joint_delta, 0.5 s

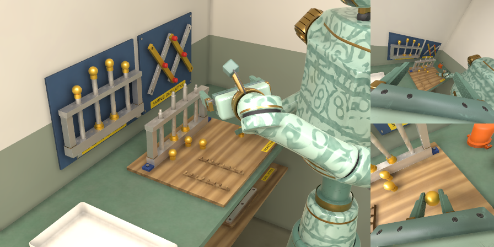R joints -44 19 5 110 -19 -63 -71, 166 -481 77, 36 -65 -67, -87 -49 0, 31. L joints 69 48 -38 80 -71 98 -76, 483 204 620, -4 -98 -19, -98 0 20, 110. Torso joints 528. Base. Camera 806 1083 1057, -21 -84 -49, -97 25 0

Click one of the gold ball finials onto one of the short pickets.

R479606608633734408398490 B500500500
